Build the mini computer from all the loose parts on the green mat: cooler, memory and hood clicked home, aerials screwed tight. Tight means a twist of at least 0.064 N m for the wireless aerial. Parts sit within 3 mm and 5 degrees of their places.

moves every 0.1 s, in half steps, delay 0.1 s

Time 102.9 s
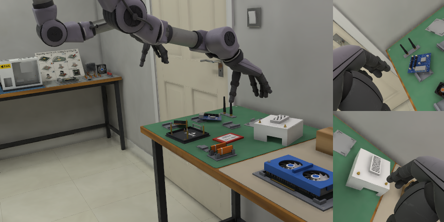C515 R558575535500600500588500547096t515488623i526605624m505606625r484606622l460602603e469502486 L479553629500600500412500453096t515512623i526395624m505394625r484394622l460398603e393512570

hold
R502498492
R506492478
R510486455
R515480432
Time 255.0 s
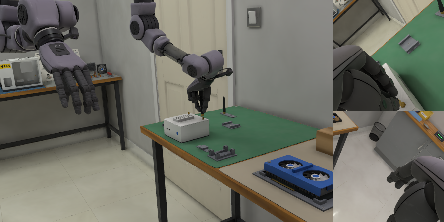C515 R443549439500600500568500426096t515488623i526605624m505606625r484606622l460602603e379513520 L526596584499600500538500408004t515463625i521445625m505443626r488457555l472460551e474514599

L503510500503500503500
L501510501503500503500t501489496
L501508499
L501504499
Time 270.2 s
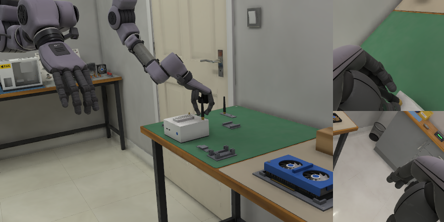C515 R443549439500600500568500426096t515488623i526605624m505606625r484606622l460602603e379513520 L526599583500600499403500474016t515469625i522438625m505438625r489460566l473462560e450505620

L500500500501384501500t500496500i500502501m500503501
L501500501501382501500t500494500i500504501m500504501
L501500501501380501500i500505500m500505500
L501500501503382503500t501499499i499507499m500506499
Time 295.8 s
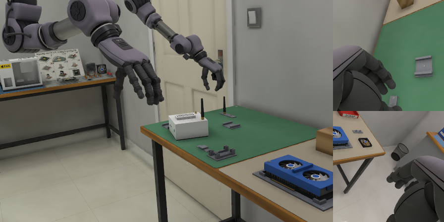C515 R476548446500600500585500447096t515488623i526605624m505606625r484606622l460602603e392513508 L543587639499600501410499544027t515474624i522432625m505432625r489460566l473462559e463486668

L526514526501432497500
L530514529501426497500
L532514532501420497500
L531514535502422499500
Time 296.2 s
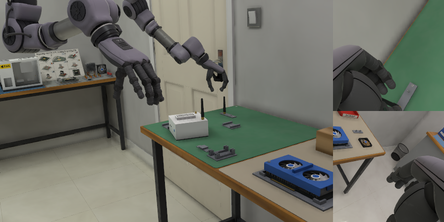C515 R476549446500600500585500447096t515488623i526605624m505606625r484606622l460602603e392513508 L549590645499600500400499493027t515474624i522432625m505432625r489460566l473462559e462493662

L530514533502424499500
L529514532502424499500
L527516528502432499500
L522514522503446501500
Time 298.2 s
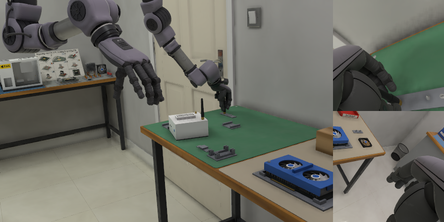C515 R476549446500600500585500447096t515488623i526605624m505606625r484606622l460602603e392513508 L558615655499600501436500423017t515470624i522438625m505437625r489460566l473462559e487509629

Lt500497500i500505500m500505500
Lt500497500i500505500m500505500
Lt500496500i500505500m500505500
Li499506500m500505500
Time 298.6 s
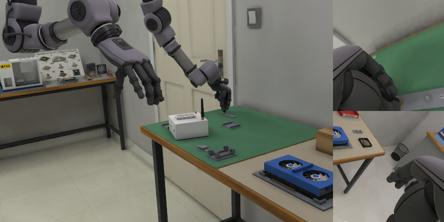C515 R476549446500600500585500447096t515488623i526605624m505606625r484606622l460602603e392513508 L559615655499600501436500423009t515467624i521443626m505443625r489460566l473462559e487509629

Lt500499500i500502500m500501500
Lt500493498i500503498m500503498r500500499l500500499
Lt501486495i500506497m500505496r500500497l500500497
Lt501485495m500506497
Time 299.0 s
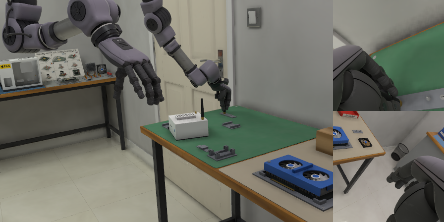C515 R476549446500600500585500447096t515488623i526605624m505606625r484606622l460602603e392513508 L559615655499600501436500423006t515466624i521445625m505444625r489460565l473462559e487509629

Lt501489496i500505498m500505497r500500497
Lr500500497l500500498
Ll500500498
L500498500r500500497l500500498
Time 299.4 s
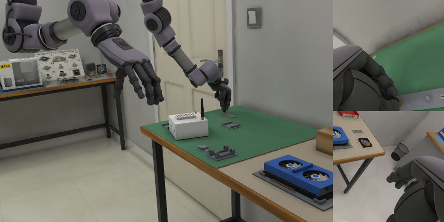C515 R476549446500600500585500447096t515488623i526605624m505606625r484606622l460602603e392513508 L559615655499600501436500423005t515465624i521445625m505444625r489460562l473462556e487509629

L500490500r500499497l500500498
L499482498500496500500
L488470486500488500500r500499498l500499498
L476460470500476500500
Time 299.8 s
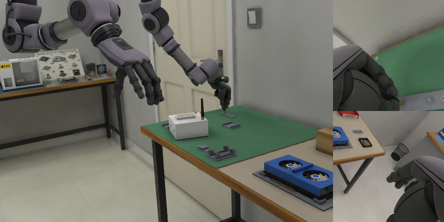C515 R476549446500600500585500447096t515488623i526605624m505606625r484606622l460602603e392513508 L558612654500600501438500421005t515465624i521445625m505444625r488459558l473462554e484509631

L458454450500458500500t502489497i500506498m500506498r500499498l500499498
L446454432500444500500t502488496m500507497
L434456416498434501500t502486495i499507497r500499499l500499499
L426458409499426503500t502485495i499508497m500508496
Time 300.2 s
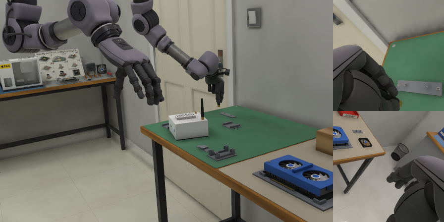C515 R476549446500600500585500447096t515488623i526605624m505606625r484606622l460602603e392513508 L549602643500600500467500405005t515464624i521445625m505444625r488458556l473461551e474510632

L427462408501422502500r500499500l500499499
L426464406501422502500t502485495
L427472408499424503500
L430482413499428503500
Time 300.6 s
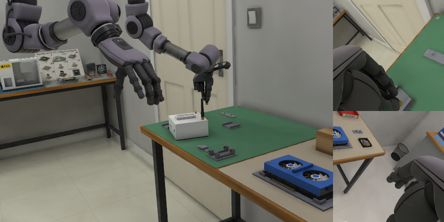C515 R476548446500600500585500447096t515488623i526605624m505606625r484606622l460602603e392513508 L533594623500600500523500403004t515464624i521446625m505444625r488457556l472460551e467513621

L446496429501442502500
L458508446501454502500
L472514467499472503500
L488514484499486503500t501490497i500506498m500506498
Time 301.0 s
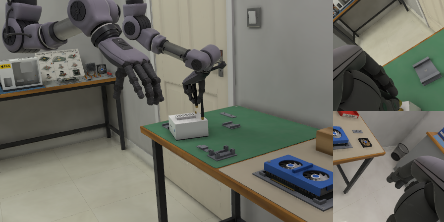C515 R476548446500600500585500447096t515488623i526605624m505606625r484606622l460602603e392513508 L522594611500600500556500417004t515464624i521446625m505444625r488457556l472460550e466514611

L496508493
hold
Lm500506497
L501500502
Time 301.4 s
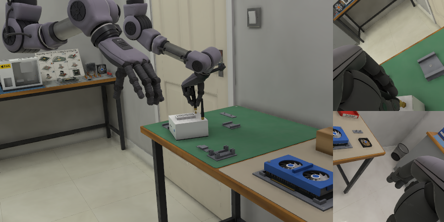C515 R476549446500600500585500447096t515488623i526605624m505606625r484606622l460602603e392513508 L521595608499600499561500421005t515465624i521446625m505444625r488457556l472460550e467514609

hold
hold
L500504500501500502500
L501506502502500503500t502490497i500505498
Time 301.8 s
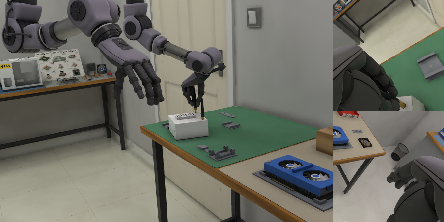C515 R476549446500600500585500447096t515488623i526605624m505606625r484606622l460602603e392513508 L521596608498600499561500421005t515465624i521446625m505445625r488457556l472460550e467514609

L503508501500500504500
L503510501500500504500m500505497
L501510502
L500508500t501491497m500504498
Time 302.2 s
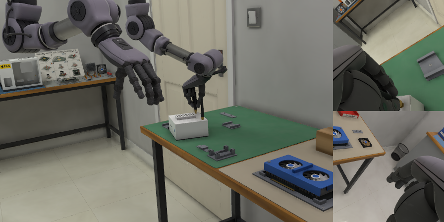C515 R476549446500600500585500447096t515488623i526605624m505606625r484606622l460602603e392513508 L521598609495600500561503421005t516465624i521446625m505445625r488457556l472460550e469514608

L500504500
hold
Lt501490497m500506498
Lt501488496i500506498m500506497
L500502500500504500500t501486496i499507498m500507497
L502502499500524500500
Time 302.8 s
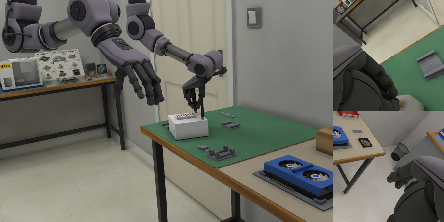C515 R476549446500600500585500447096t515488623i526605624m505606625r484606622l460602603e392513508 L521598609495600500561503421005t515465624i521446625m505444625r488457556l472460550e470514608

L502502499500550500500i499507497
L501502497500580500500t502486495m500508496
L501502497499604498500
L498502497499614498500
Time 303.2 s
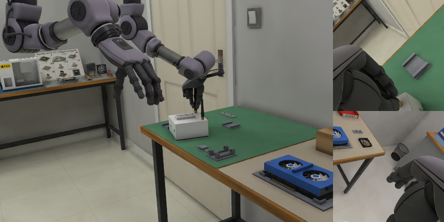C515 R476549446500600500585500447096t515488623i526605624m505606625r484606622l460602603e392513508 L521598608495600501522502402004t515464624i521446625m505444625r488457556l472460550e463514607

L498502497501618497500
L498502497502618499500
L496502497502620499500
L496502497499618498500
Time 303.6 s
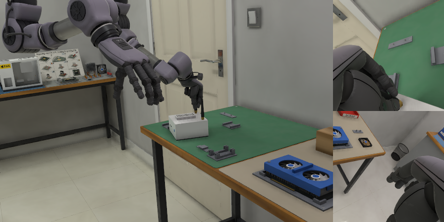C515 R476549446500600500585500447096t515488623i526605624m505606625r484606622l460602603e392513508 L521598608498600505440503420004t516464624i521446625m505445625r488457556l472460550e444511612

L495502498497616499500
L496502500497616499500
L494502501499614498500
L496500500499586498500
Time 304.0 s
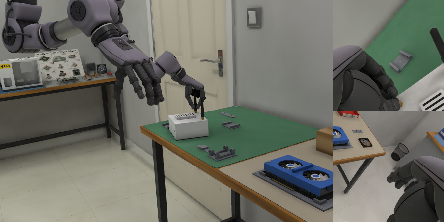C515 R476549446500600500585500447096t515488623i526605624m505606625r484606622l460602603e392513508 L521598607502600504400502493004t516464624i521446625m505445625r488457556l472460550e436504629

L497500502498558501500
L497502502498546501500
L497502504500542500500
L497502504502542499500
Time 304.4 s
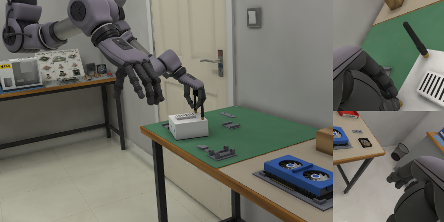C515 R476548446500600500585500447096t515488623i526605624m505606625r484606622l460602603e392513508 L520598608504600502407503536004t516464624i521446625m505444625r488457556l472460550e437501638

L497502504502546499500
L497502504500550500500t500487496
L497502504501554502500
L497502502501554502500
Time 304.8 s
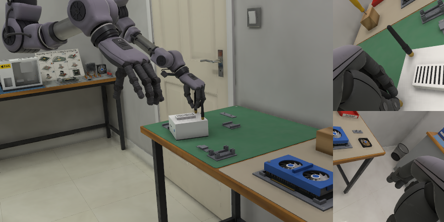C515 R476548446500600500585500447096t515488623i526605624m505606625r484606622l460602603e392513508 L520598608505600501424503565004t516464624i521445625m505444625r488457556l472460550e441500644

L497502504501560502500
L497502504499576503500
L497502504499592503500
L498502505499604503500
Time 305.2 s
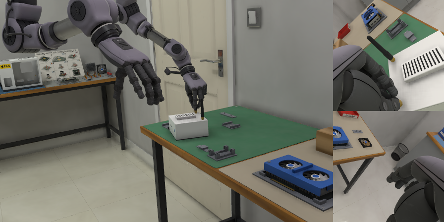C515 R476549446500600500585500447096t515488623i526605624m505606625r484606622l460602603e392513508 L520598608505600499465502594004t516463624i521445625m505444625r488457556l472460550e452497654

L500502504499612503500
L500502504499618503500
L500502504501618502500
L502502503501618502500
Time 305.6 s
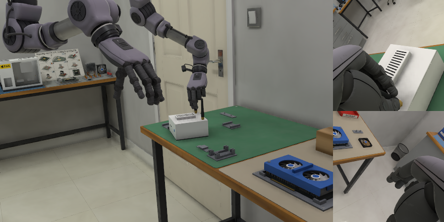C515 R476549446500600500585500447096t515488623i526605624m505606625r484606622l460602603e392513508 L520598609503600496545503589004t516464624i521446625m505444625r488457556l472460550e470500652

L502502503501616502500
L504502503503618501500t499487495
L503502501504614503500t499489496i500506498m500507497
L503502501504596503500t500495499i500502500m500503499
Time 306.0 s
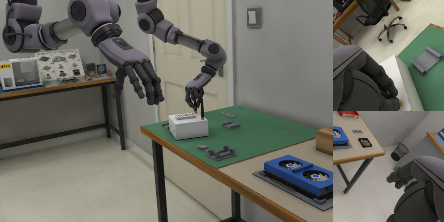C515 R476548446500600500585500447096t515488623i526605624m505606625r484606622l460602603e392513508 L520598609499600494597502524004t516464624i521446625m505444625r488457556l472460550e479509634

L502500499504572500500t501500500i500499500m500499500
L500500500504544500500
L500502500t500501500i500499500
Li500499500m500499500
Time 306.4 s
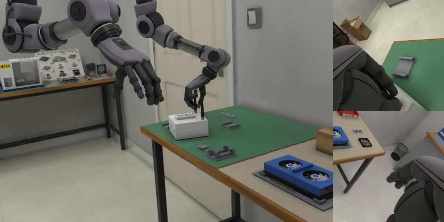C515 R476549446500600500585500447096t515488623i526605624m505606625r484606622l460602603e392513508 L521598609497600496598503479007t517465624i521444625m505443625r488457556l472460550e479513620

Lt499502500i500498500m500497500
Lt499504500i500496500m500496500
hold
Lt500502500i500497500m500498500r500501501l500501501
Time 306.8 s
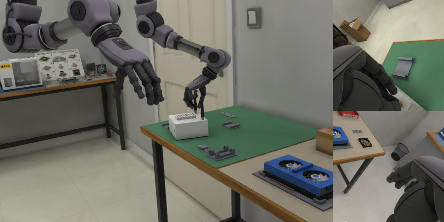C515 R476548446500600500585500447096t515488623i526605624m505606625r484606622l460602603e392513508 L521599609496600497598503479013t516468624i521442625m505440625r488457556l472460550e479513619

L500500500503486498500t500499500i500497500r500501505l500501504
L497500499506462494500m500499500r500503507
L496500500508432493500t499499500r500502507l500501505
L496500500503406498500t499500500i500499500r500501505l500501505
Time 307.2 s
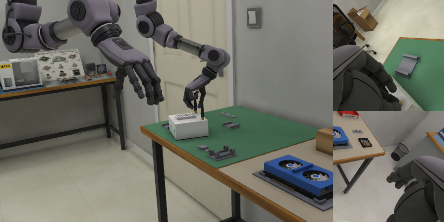C515 R476548446500600500585500447096t515488623i526605624m505606625r484606622l460602603e392513508 L520599609500600500600500498015t516468624i522438625m505438625r489459562l473461554e479512621

L500500500500388500500r500500503
L500498500498380501500l500501503
L497498499497382499500
L496500497497384499500r500500501l500500501
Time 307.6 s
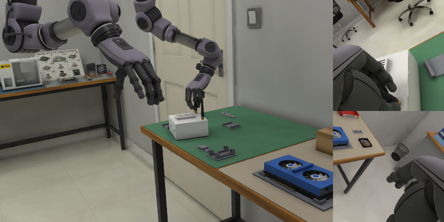C515 R476548446500600500585500447096t515488623i526605624m505606625r484606622l460602603e392513508 L520599609500600502577499564016t515468624i522438625m505438625r489460565l473462559e477507639

L499500498497380499500
L499500498499382498500
L499500498499386498500
L499500498499390498500
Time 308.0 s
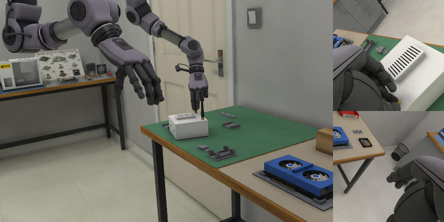C515 R476549446500600500585500447096t515488623i526605624m505606625r484606622l460602603e392513508 L520599608499600501491499600016t515468624i522438625m505438625r489460566l473462560e465499654

L501498497498400497500
L503498496498418497500
L501500497501430497500
L502500499501436497500
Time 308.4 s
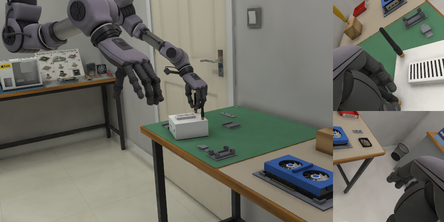C515 R476548446500600500585500447096t515488623i526605624m505606625r484606622l460602603e392513508 L520599608498600499430499572016t515468624i522438625m505438625r489460566l473462560e448499650

L499500498501440497500
L501500497501444497500
L501500497502446499500
L500500496502446499500
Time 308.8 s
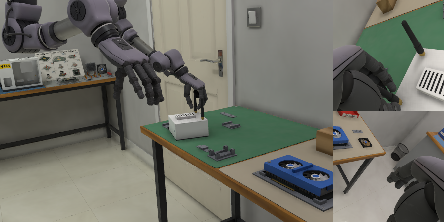C515 R476549446500600500585500447096t515488623i526605624m505606625r484606622l460602603e392513508 L520599608499600499407499536016t515468624i522438625m505438625r489460566l473462560e439501640

L501500497499438498500
L503500498499420498500
L504500500499404498500
L504498500502392499500
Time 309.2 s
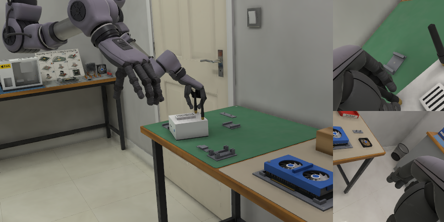C515 R476549446500600500585500447096t515488623i526605624m505606625r484606622l460602603e392513508 L520599608499600499400499493016t515468624i522438625m505438625r489460566l473462560e436503633

L503498501502386499500
L503498501500386500500
L501500502501382502500t500498500i500502500m500502500
L501500502501382502500t500495500i500505500m500505500
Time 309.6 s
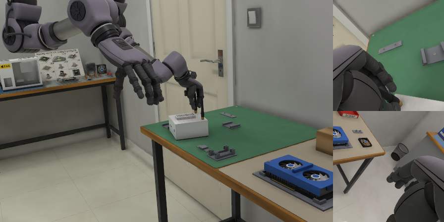C515 R476548446500600500585500447096t515488623i526605624m505606625r484606622l460602603e392513508 L521598608501600499446500416016t515468624i522438625m505438625r489460566l473462560e440509617

L500500500501382502500
L501500502501382502500t501500500i500505500m500505500
L501500502499390503500t501501500i500505500m500505500
L501500502499408503500i500505500m500505500
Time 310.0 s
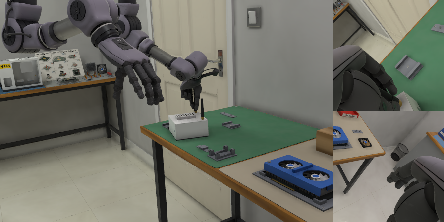C515 R476548446500600500585500447096t515488623i526605624m505606625r484606622l460602603e392513508 L521599608502600500528499404009t515467625i521443625m505443625r489460566l473462560e456514608

L500500500500442504500i499506500m500500499
L499500498499492503500t500494498i500502499m500502498r500500499
L501500497498540501500t501487496i500503498m500505497r500500497l500500498
L501502497498580501500i500504497
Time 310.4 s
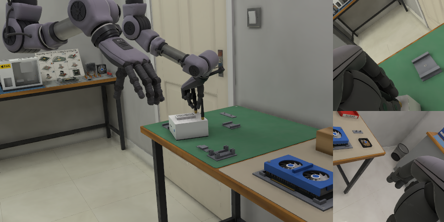C515 R476549446500600500585500447096t515488623i526605624m505606625r484606622l460602603e392513508 L521598609501600501553500415006t515467624i521446626m505444625r489460566l473462560e465514608

L501502497499606503500t500488496i500506497m500507497r500500497l500500497
L498500497500616500500t500488496r500500497
L496500497500618500500t500486495i500506497m500508496l500500498
L497500499500618500500r500500497l500500498
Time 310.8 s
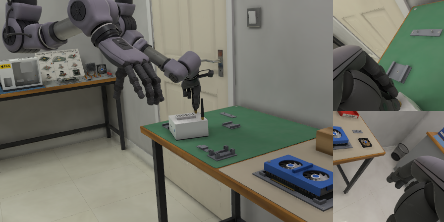C515 R476548446500600500585500447096t515488623i526605624m505606625r484606622l460602603e392513508 L521599608500600500479500402004t516464624i521447625m505445625r489460562l473462556e451513609

L497500499499616498500r500500497l500500498
L497500499499616498500t500487496l500500498
L497500499499616498500i500505499r500499497l500499498
L496500500498610501500
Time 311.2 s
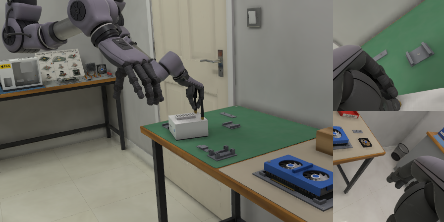C515 R476548446500600500585500447096t515488623i526605624m505606625r484606622l460602603e392513508 L521599608500600500412500452003t516464624i521447624m505445625r489460558l473462554e438507622

L497500502498604501500
L497500502497588499500t499487496r500499499l500499498
L497498504497568499500
L500500504500556500500
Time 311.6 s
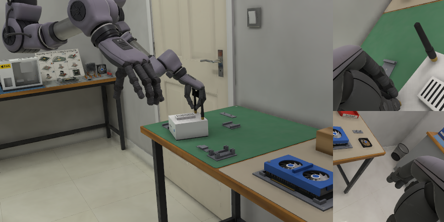C515 R476549446500600500585500447096t515488623i526605624m505606625r484606622l460602603e392513508 L520599607500600500402500520003t516464624i521447625m505445625r488458556l472461552e437502636

L500500504500554500500
L500500504500554500500
L500500504500560500500
L499500503500566500500
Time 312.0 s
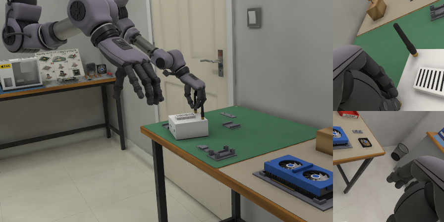C515 R476548446500600500585500447096t515488623i526605624m505606625r484606622l460602603e392513508 L520599608500600500417500556003t516464624i521447625m505445625r488458556l472461551e440501642

L499500503500568500500
L501500502498580501500
L501500502498592501500
L501500502498604501500
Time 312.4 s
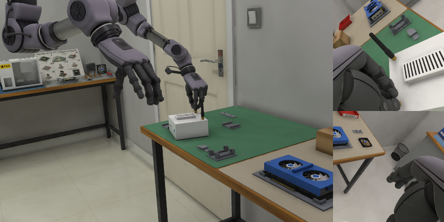C515 R476549446500600500585500447096t515488623i526605624m505606625r484606622l460602603e392513508 L520599608500600501459499591003t516464624i521447625m505444625r488458556l472461551e452498652

L501500502498612501500
L504498503499618503500t498487495m500509496r500499500l500499500
L503500501499618503500
L503500501498620501500
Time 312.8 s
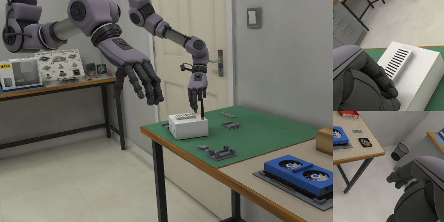C515 R476549446500600500585500447096t515488623i526605624m505606625r484606622l460602603e392513508 L519599609500600501527499596003t516464624i521447625m505444625r488458556l472460551e469501651

L504500500498618501500
L504500500501616502500
L503500498501618502500
L504498495501606502500t499493498i500502499m500505498
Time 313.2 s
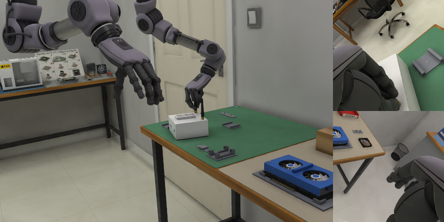C515 R476549446500600500585500447096t515488623i526605624m505606625r484606622l460602603e392513508 L520599609501600500595499531003t515464624i521448625m505444625r488457556l472460551e478509634

L503498496501582502500t501500500i500499500m500501500
L501500497500554500500t500501500m500499500
L501500497500524500500i500499500
Lt499500500i500499500m500499500
